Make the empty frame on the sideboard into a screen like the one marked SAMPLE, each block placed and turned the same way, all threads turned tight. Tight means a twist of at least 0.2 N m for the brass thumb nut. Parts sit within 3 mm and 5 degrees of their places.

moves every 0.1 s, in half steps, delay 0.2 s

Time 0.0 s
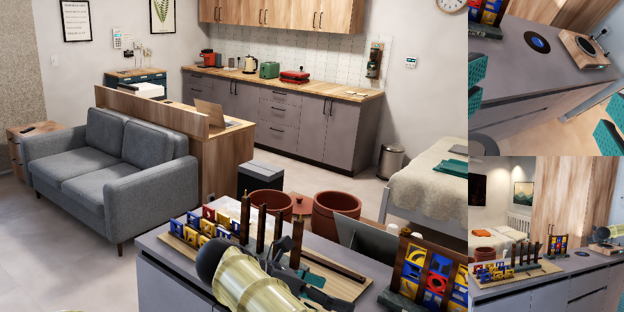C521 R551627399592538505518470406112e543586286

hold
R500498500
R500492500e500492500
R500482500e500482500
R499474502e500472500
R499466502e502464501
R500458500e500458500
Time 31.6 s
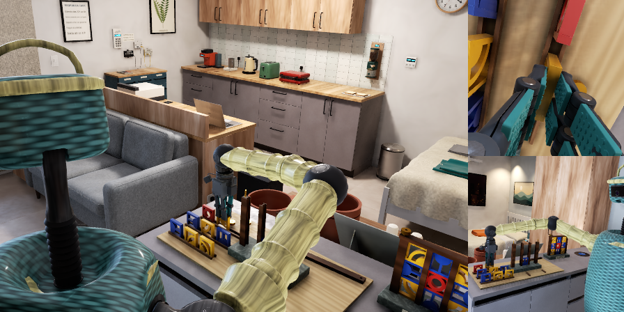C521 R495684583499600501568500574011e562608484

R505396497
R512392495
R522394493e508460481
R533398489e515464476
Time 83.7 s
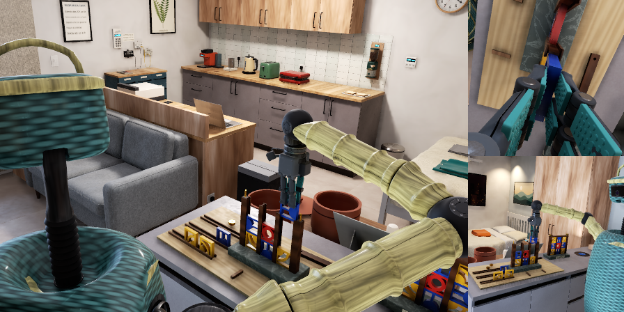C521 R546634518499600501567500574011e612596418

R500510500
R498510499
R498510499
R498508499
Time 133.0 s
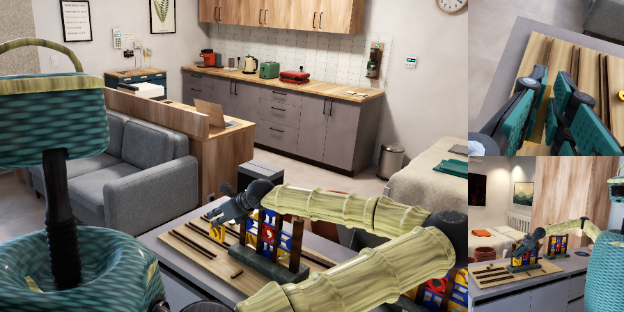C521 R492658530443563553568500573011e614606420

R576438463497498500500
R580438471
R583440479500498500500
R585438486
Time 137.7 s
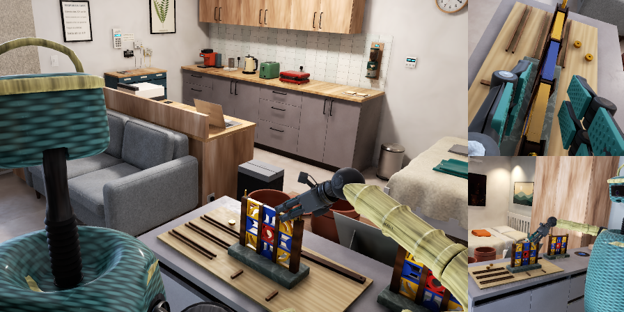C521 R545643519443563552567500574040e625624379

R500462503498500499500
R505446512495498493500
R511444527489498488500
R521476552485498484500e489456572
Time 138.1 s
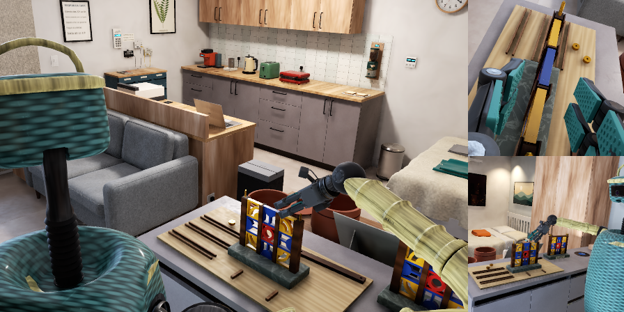C521 R546638519443564551567500574055e624623379

R536516569483496480500
R555548568481496479500
R573558554481496476500
R585562527482496474500
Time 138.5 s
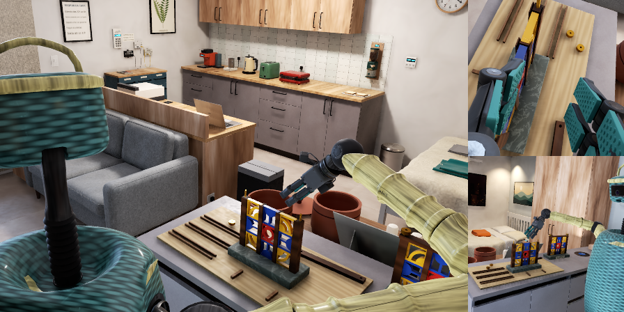C521 R552636531450576542565501576055e622614393

R588560504482496474500
R581550488486498483500
R571540481492498488500
R548528483
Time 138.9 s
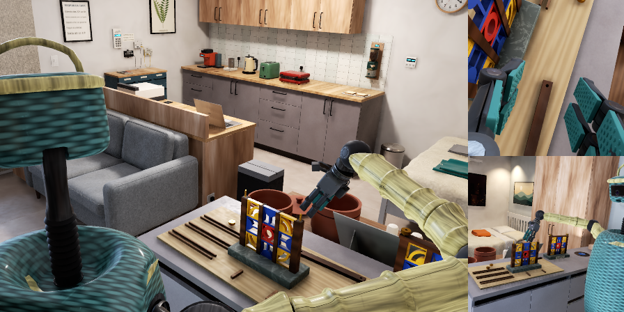C521 R570649535463588529563501578055e620611402

R527516489
R511506493
R501502498
R497498500
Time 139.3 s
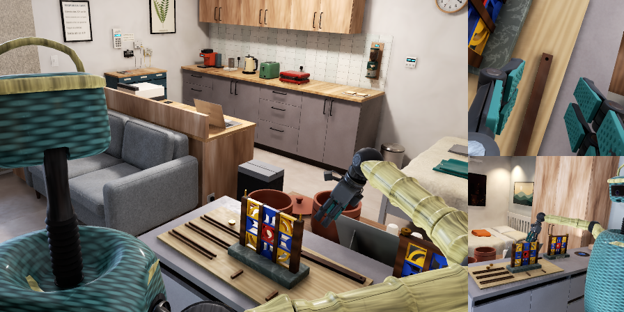C521 R580654533466590527562500578055e621613399

hold
hold
hold
R493516502
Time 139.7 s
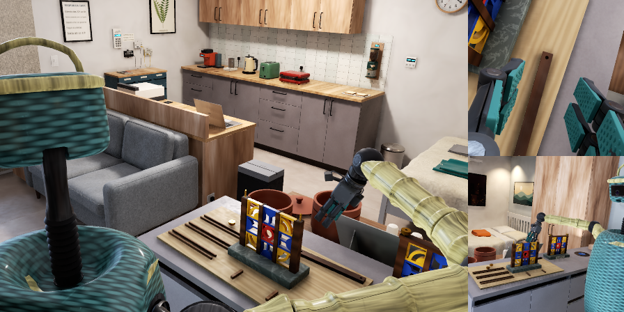C521 R580654532466590527562500578055e621613399

R490536505
R488560511
R486576514
R483586514
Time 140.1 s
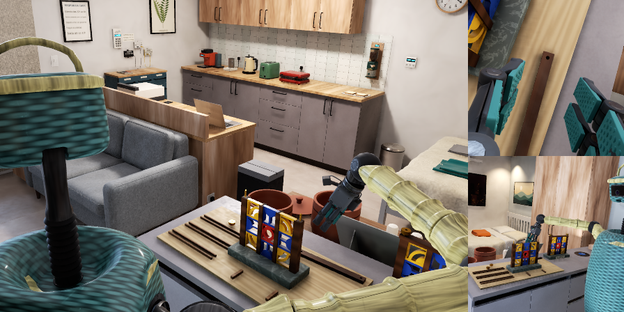C521 R579660533466590527562500578055e621614399

R482586511
R484582510500500500500
R487576510
R492562506
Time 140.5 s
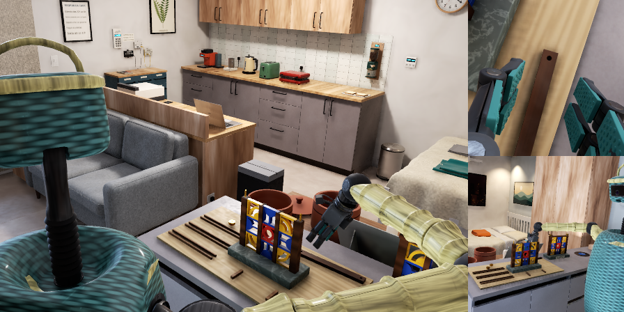C521 R576678536466590526562500578055e621616403

R496548502
R498532499
R498518499
R497508500
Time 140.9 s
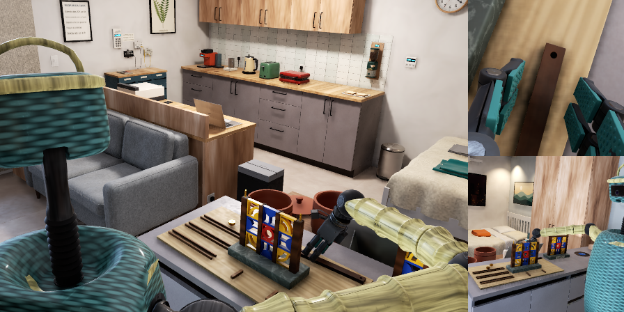C521 R574691538466590526562501578055e620619406

hold
hold
R498498499500500500460
R500498500500500500460
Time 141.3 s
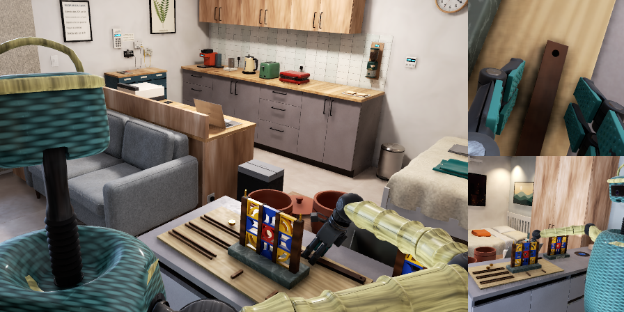C521 R574693538466590527562500578055e620619407

R500498500500500500460
R498498499498500499466
R497500500
hold
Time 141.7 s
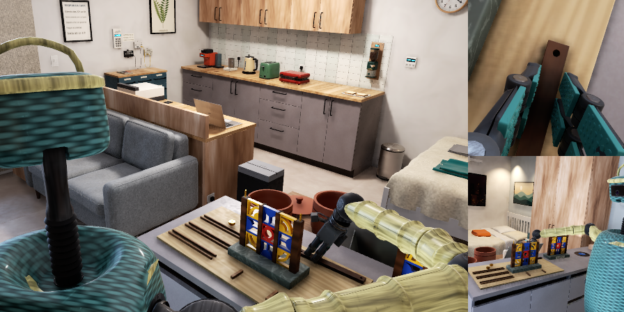C521 R575693538466590526562501578023e620619407

R497498500
R498484499
R500462500e502500491
R497432500
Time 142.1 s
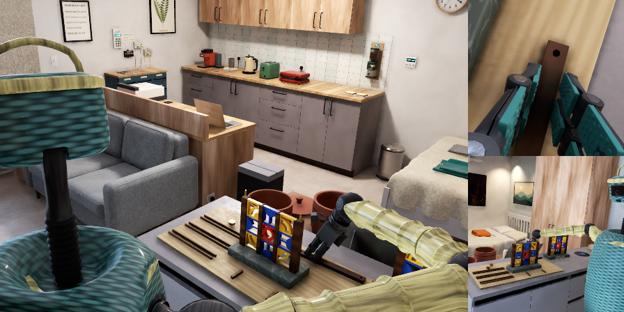C521 R574693538466590526562501578023e620619407

R497408500500500500500
R496394499500502500500
R494392498
R494392498
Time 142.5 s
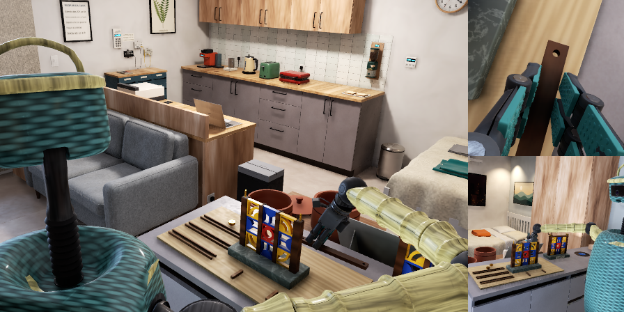C521 R574677538466590527562500578023e621617405

R491394498500502500500
R488394495
R484394491498502499500
R479394488498502499500
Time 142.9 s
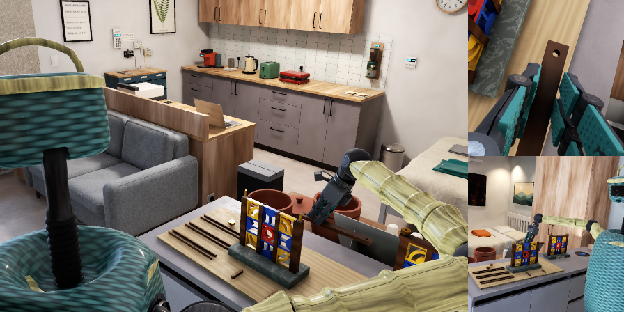C521 R573654537467590528564500577023e620611404

R472398484500502500500
R458408475500502500500
R445422466
R428454458500502500500
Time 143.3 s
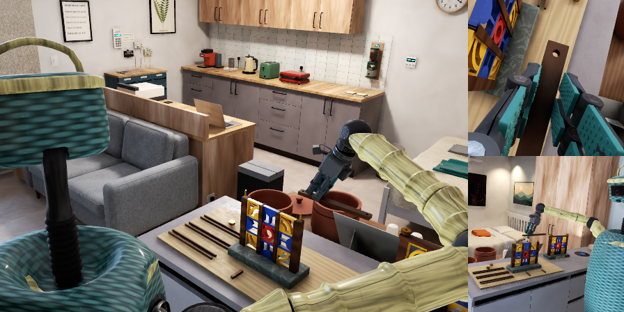C521 R568631534467590528565500576023e619604404

R416488457
R405510472499502502500e498498509
R399520493499502502500
R396526509
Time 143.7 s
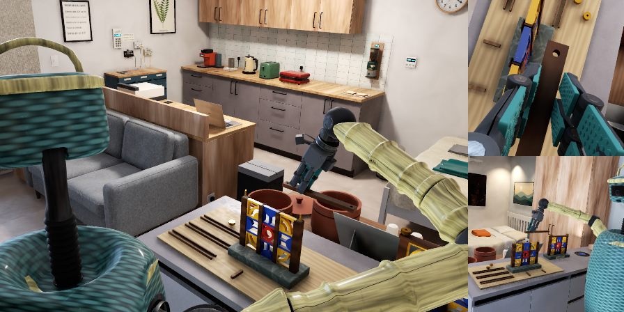C521 R552624525468590529566499575023e618601401

R398522515
R410518516500500500500
R428516517
R449512514
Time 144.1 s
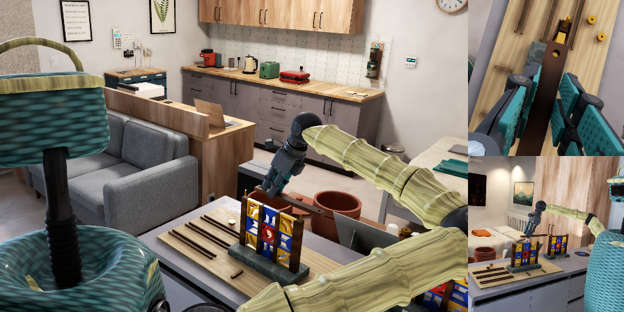C521 R531628527468590528567500574023e615596409

R469508508
R487502502
hold
hold
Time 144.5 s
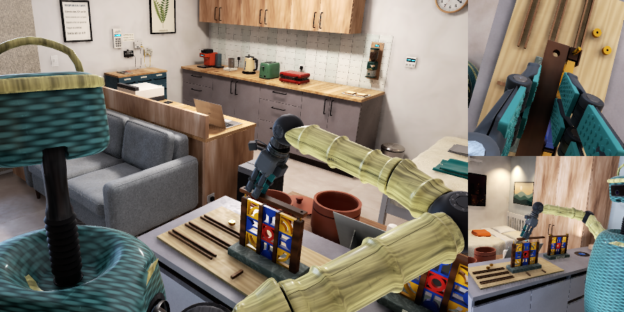C521 R521631529468590528567500574023e611592417

hold
R500500513
R502502528
R503504539
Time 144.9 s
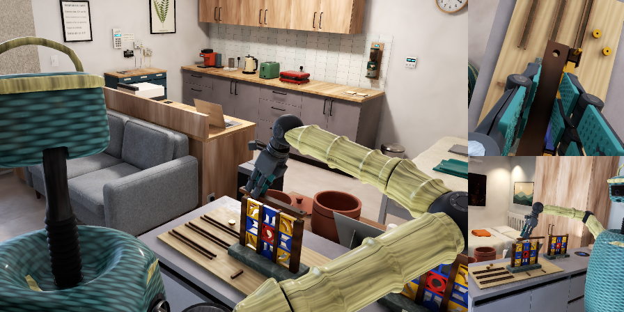C521 R521631530468590529567500574023e611592417

R503506542
R503508531
R503510515
R502506504
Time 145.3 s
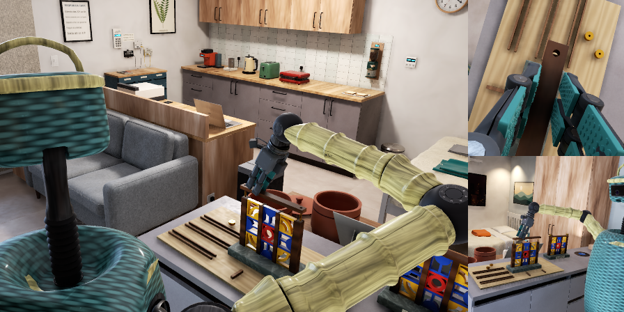C521 R522632538468590528567501574023e609591422

hold
hold
hold
R497502500
R497506500
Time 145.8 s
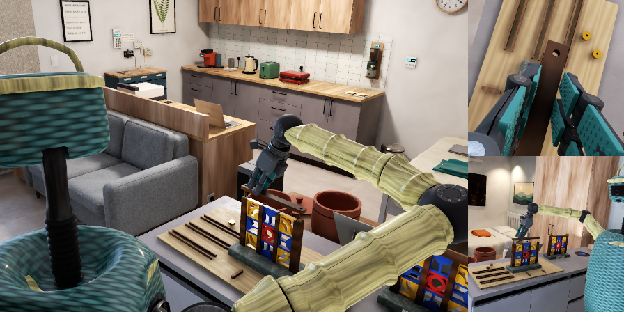C521 R523633539468590529567500574023e609592423

R498508499
R498510499
R498512499
R497496500500500500500
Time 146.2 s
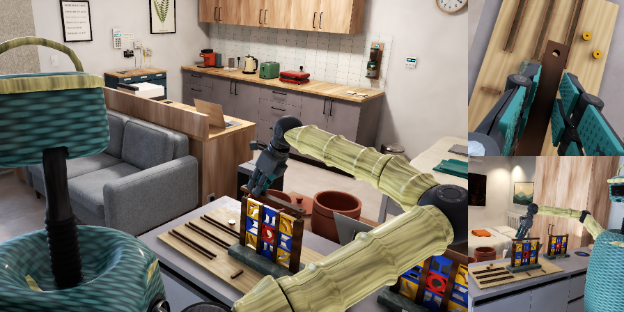C521 R523634539468590529567500574023e609592423

hold
hold
hold
R500500500
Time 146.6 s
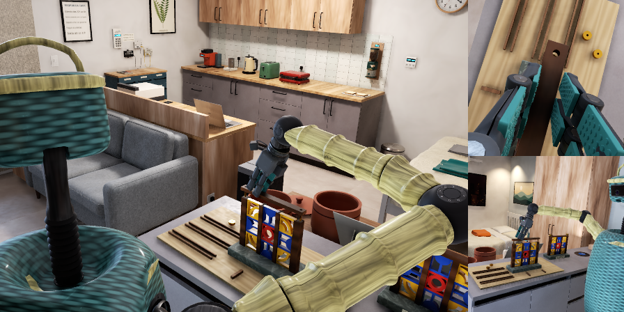C521 R523634539468590529567500574023e609592423

hold
hold
R497502500
R497504500
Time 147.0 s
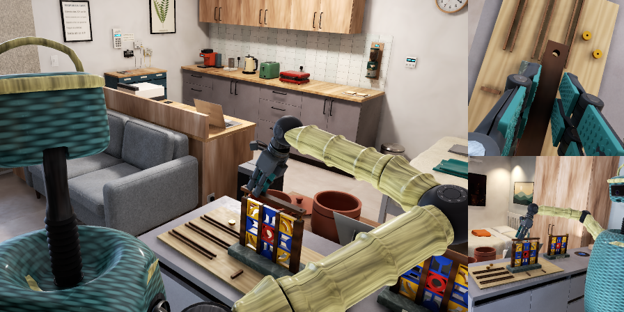C521 R523634539468590529567500574023e609592423

R498504499
R497506500
hold
R497500500
R497502500
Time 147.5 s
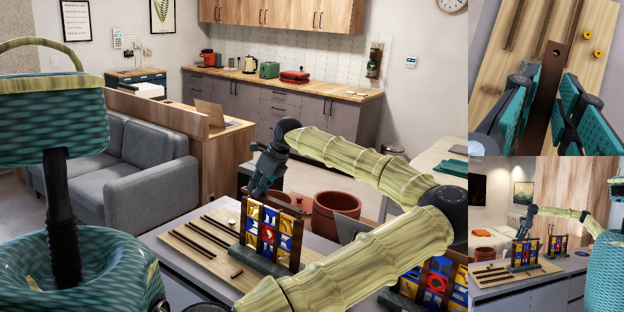C521 R523635539468590529567500574023e609592423

R497504500
R497504500
R497504500
R499504502
R499506502
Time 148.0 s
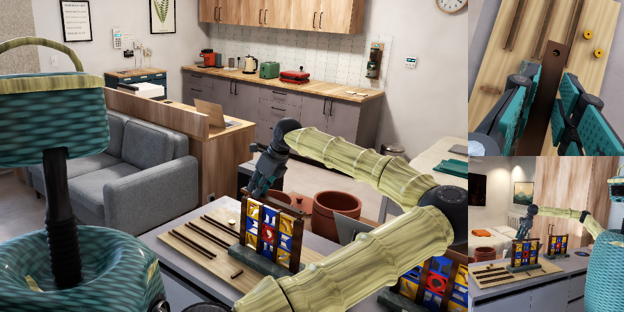C521 R523636539468590529567500574023e609592423

hold
R497504500
R497504500
R497504500
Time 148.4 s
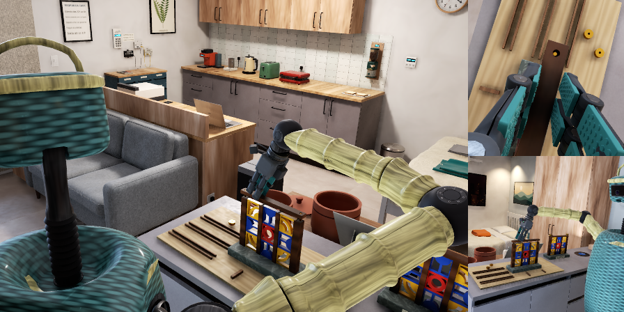C521 R523637539468590529567500574023e609593423

R497504500
R497504500
R497504500
R497504500
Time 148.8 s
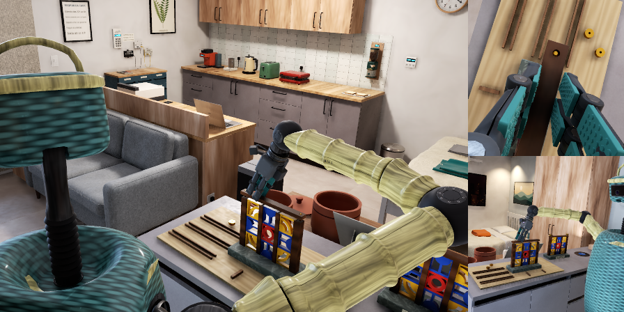C521 R523638539468590529567500574023e609593423

hold
R499504502
R499504502
R497504500
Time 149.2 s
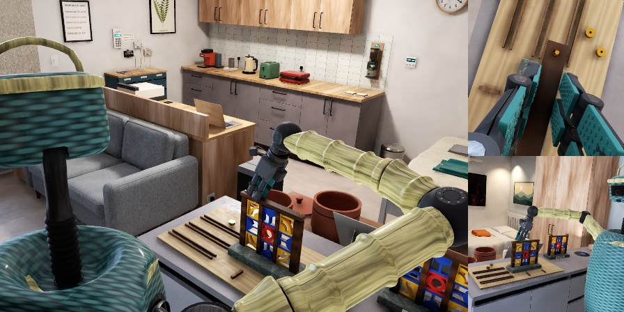C521 R523639539468590528567500574023e609593423

R497504500
R497504500
R497504500
hold
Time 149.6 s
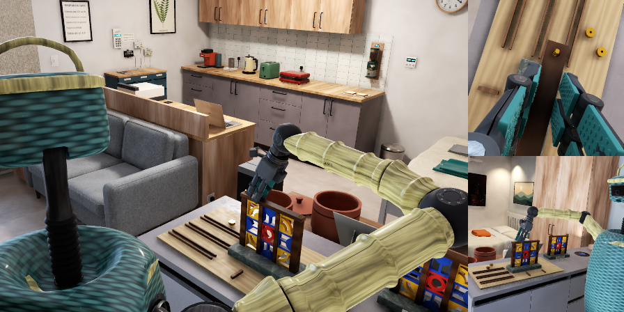C521 R523640539468590529567500574023e609594423

R497504500
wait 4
R499504502
hold
R500504500
R498504499
hold
R497506497
R497504497
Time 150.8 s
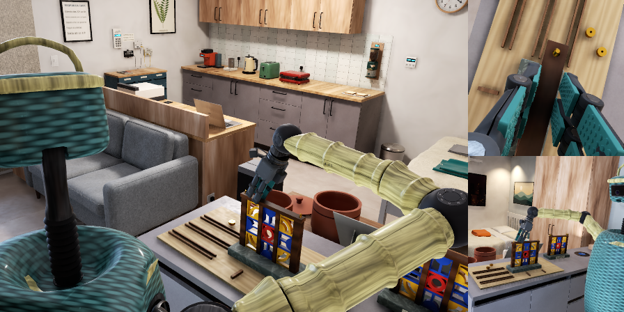C521 R523640539468590529567500574023e609594423

R496504499
R496504502
hold
R496504505
R498504506
R499504507
R501504508
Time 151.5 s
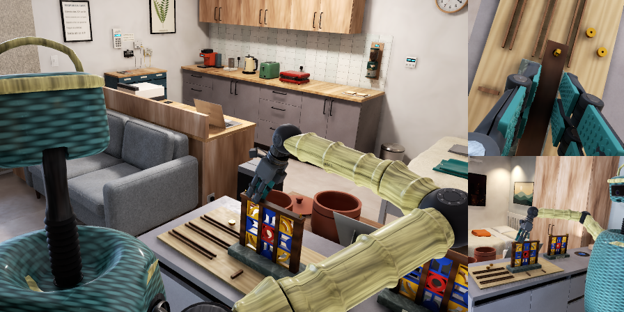C521 R523640539468590529567500574023e609594423

hold
R499506504
R502506501
R501506498500502500500
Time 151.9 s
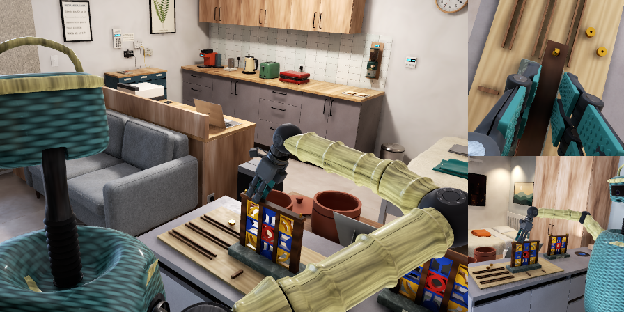C521 R523640539468590528567501574023e609594424

R500506497
R500504497
R500504497500498500500
hold
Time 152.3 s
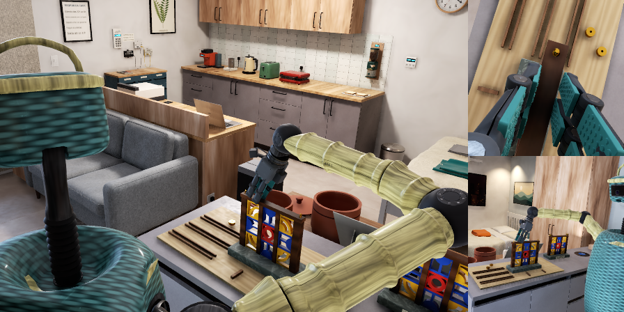C521 R523640539468590529567500574023e609594423

hold
R500504500500498500500
hold
R501504498
R503504497
R501504496
hold
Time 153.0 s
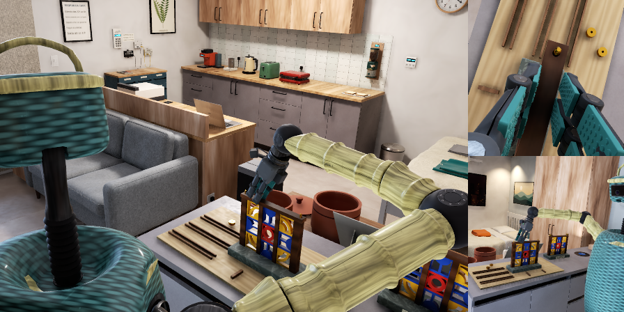C521 R523640539468590529567500575023e610594423

R500504494
R499504492
R498504490
R498504493
R497504497
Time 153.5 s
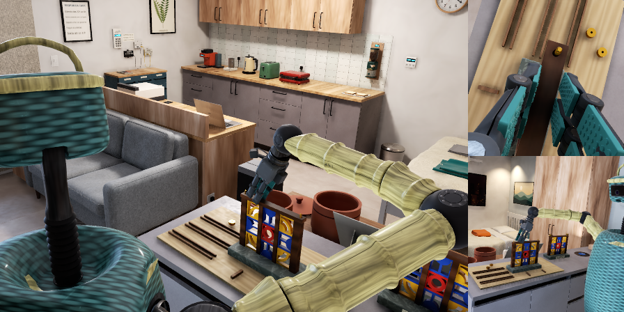C521 R523640538468590529566500575023e610594422

hold
hold
R495502496
R492498494
R491496492
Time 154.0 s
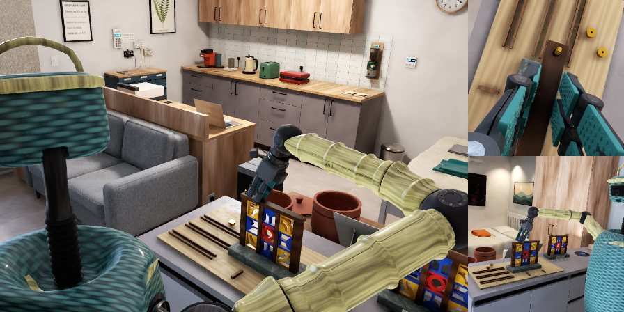C521 R523640538468590529566500575023e610594422

R492498494498498499500
R491500495
R493502496
R493504496
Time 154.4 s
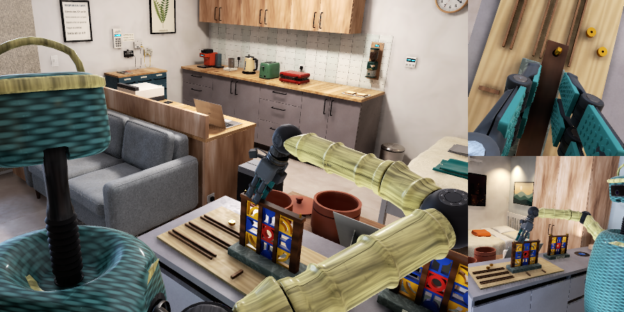C521 R523640538468590529567499574023e610594422

R491506498
R490504499
R490504502
R492504504497500500500
R494504500499504502500
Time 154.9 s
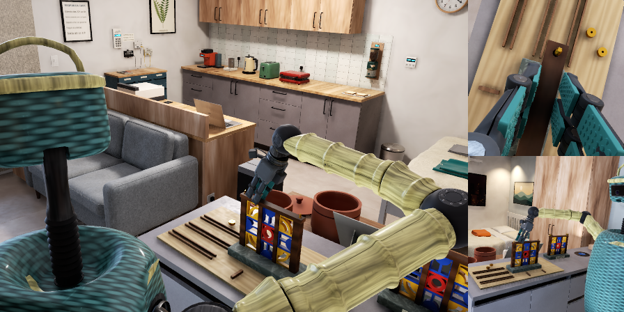C521 R522640538468590529567499574023e610594422

R497504500499506502500
R498504499
R500504500500500500500
R502504501500494500500
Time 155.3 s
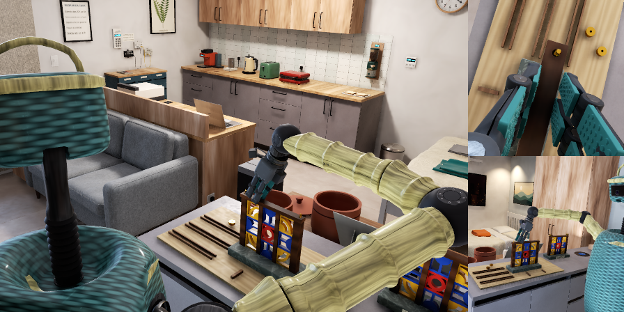C521 R522640539469590529568500574023e609593423

R502504501500490500500
hold
R502504501500496500500
R502504501500498500500
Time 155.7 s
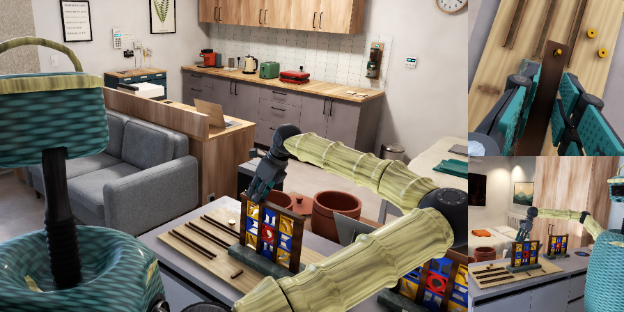C521 R523640539468590528566500575023e609594423

R500504503
R502504504
R502506507
R502504507
R502504507
R504506508
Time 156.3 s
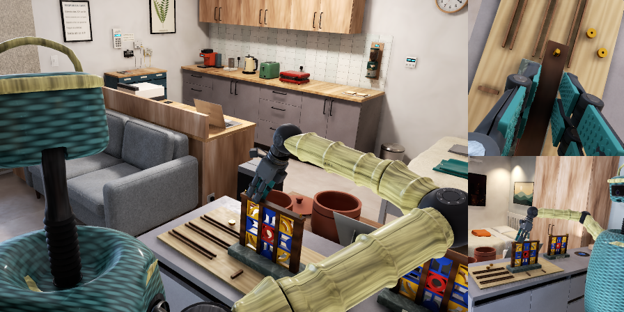C521 R523640539467590528566501575023e609594423

hold
R502506504501498498500
hold
R502504504501500498500
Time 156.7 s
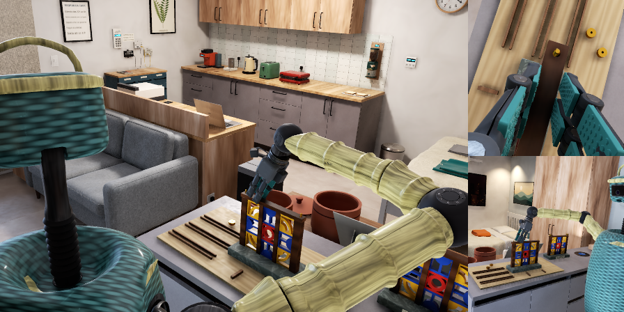C521 R523640539467590528566501575023e609594424

R502502501500504500500
R500500500500506500500
R500498500501506498500
R498500499501502498500
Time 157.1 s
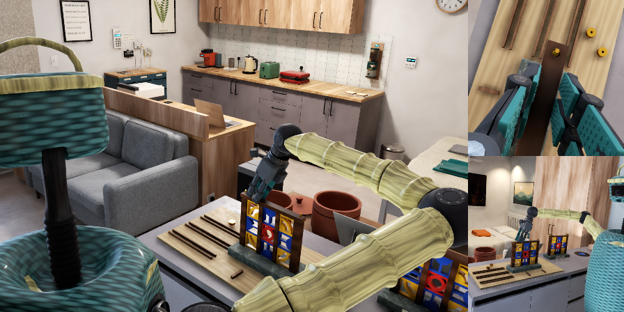C521 R523640539467590528567501574023e609594423

R498502499500498500500
R498504499498494499500
R500504500
R500506500
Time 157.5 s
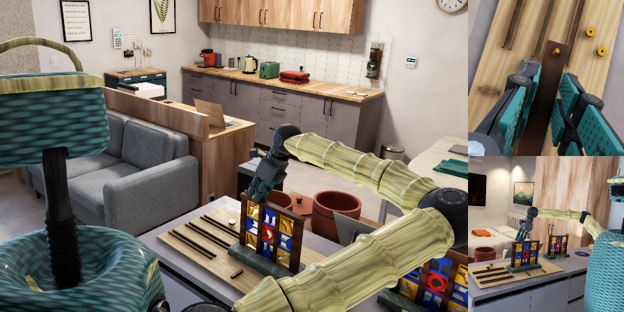C521 R523640539468590529567501574023e609594423

R500506500500500500500
R500506500500504500500
R500506500500506500500
R499504502
R499504502500500500500
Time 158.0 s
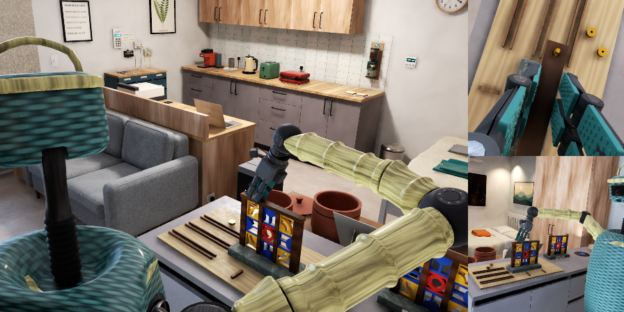C521 R523640539468590529567500574023e609593423

hold
R502504501
R503504500
hold
R506504500
R507504498
R505504497
R507506495
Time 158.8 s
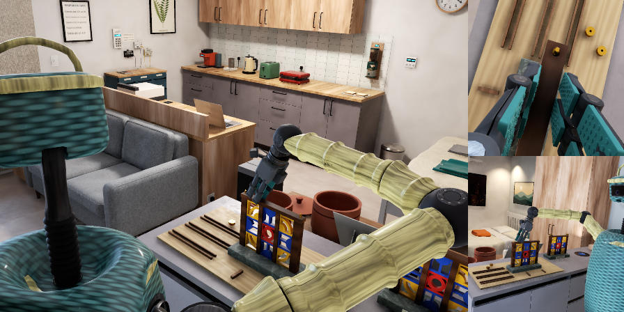C521 R523640539468590529568501574023e610594423

R501500498500500500500
hold
hold
hold
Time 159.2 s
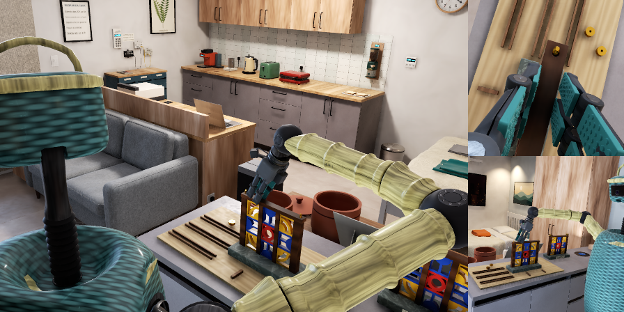C521 R523640539468590529568500574023e610594422

hold
R500500500
hold
hold
hold
